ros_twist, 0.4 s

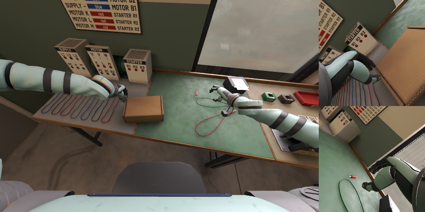R 511 -310 978, 49 10 -87, 82 29 49, 37, tips 13 16 104, 18 64 105, 4 67 105. L 480 190 992, 3 -2 -100, -100 9 -3, 24, tips 13 -21 105, 17 -58 105, 3 -58 105. Base. Head 0 50. Camera 99 -1 1435, 59 0 -80, 0 -100 0

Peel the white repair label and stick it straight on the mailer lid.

right_twist: {linear: {x: 0.088, y: -0.356, z: -0.043}, angular: {x: 0.15, y: -0.47, z: -0.47}}
right_gripper: {position: 0.030}
right_thumb: {thumb_x: 0.000, thumb_y: 0.002, thumb_z: 0.001}
right_index: {index_x: 0.000, index_y: -0.006, index_z: 0.000}
right_middle: {middle_x: 0.000, middle_y: -0.008, middle_z: 0.000}
left_twist: {linear: {x: 0.000, y: -0.001, z: 0.000}, angular: {x: 0.00, y: 0.00, z: 0.00}}
left_gripper: {position: 0.024}
left_thumb: {thumb_x: 0.000, thumb_y: 0.000, thumb_z: 0.000}
left_index: {index_x: 0.000, index_y: 0.000, index_z: 0.000}
left_middle: {middle_x: 0.000, middle_y: 0.000, middle_z: 0.000}
cmd_vel: {linear: {x: 0.000, y: 0.000}, angular: {z: 0.000}}
head: {pan: 0.00, tilt: 0.00}
